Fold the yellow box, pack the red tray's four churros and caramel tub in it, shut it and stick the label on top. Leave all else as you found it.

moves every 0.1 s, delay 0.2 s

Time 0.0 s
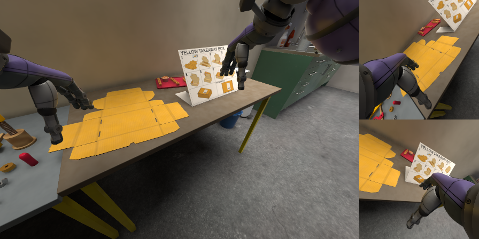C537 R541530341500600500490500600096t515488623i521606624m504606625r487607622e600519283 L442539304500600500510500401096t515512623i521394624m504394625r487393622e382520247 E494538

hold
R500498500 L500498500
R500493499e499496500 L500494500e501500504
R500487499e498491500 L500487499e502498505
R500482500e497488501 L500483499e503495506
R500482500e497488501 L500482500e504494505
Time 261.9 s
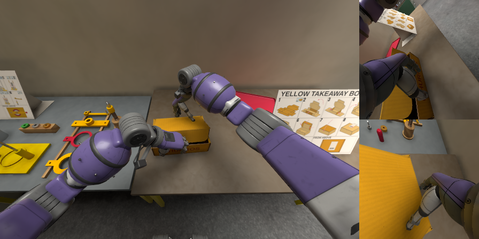C548 R507610352530591472434541563096t515484622i520594627m504607625r488607622e557564295 L494611306491599512403494477062t515491625i521414626m504414625r488414621e417589260 E499548

R503507497506500507500t499507502i502499500 L500499499
R503507497506500507500 L500499497
R503507498505499506500t497509503 L501499496r499499500
R503507498504499505500i502499501 L501499497
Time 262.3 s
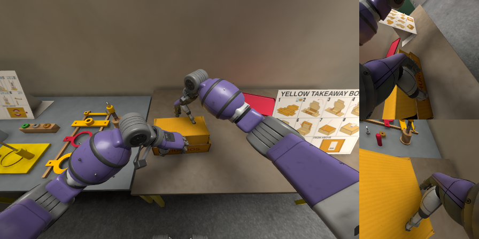C548 R508612352521596480432529567096t517484622i520594627m504607625r488607622e565568291 L494611305491599512403495476062t515491625i521414626m504414625r487414621e416589260 E499548

Rt496509502
hold
Rt497507502i500498500 Lr501500500
R500503500i500499500
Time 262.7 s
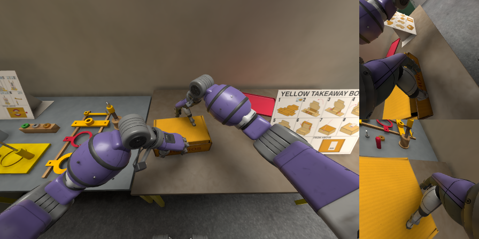C548 R508613351516598484430522568096t516488623i521596627m504607625r488607622e567570289 L494611304491599512403495476062t515491625i521414626m504414625r487414621e416589259 E499548

L500500500r501501500
hold
Rt498504501
Ri500499500
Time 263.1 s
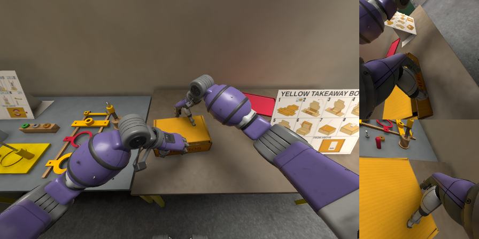C548 R508613351516598484430522568096t515490624i521596627m504607625r488607622e567570289 L494611304492599512403495476062t515491625i521414626m504414625r488414621e416589259 E499548

Rt499503500i500499500
Rt499502500i500499500 L501496499
L506482494500499500500
L511470494499499500500
L512475508497500498500
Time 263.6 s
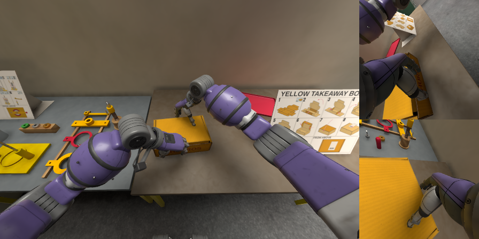C548 R508613351516598484430522568096t514489623i521596626m504607625r488607622e567570289 L495609304491599512403495476062t515491625i521414626m504414625r488414621e417589261 E499548

Rt500502500 L511488526494502496500
Rt500501500 L509498538493503495500
L507504540493503495500
Rt500502500 L504512529495502496500
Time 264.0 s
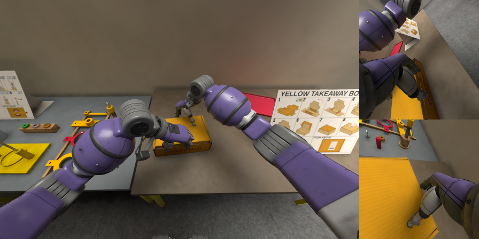C548 R508613351516598484430522568096t514489623i521596626m504607625r488607622e567570289 L500601309495600506403497477062t515491625i521414626m504414625r488414621e424586270 E499548

Rt500503500 L502518515498501498500
L500521506
Rt500503501i500498501 L500520502
Rt500502501 L500517500
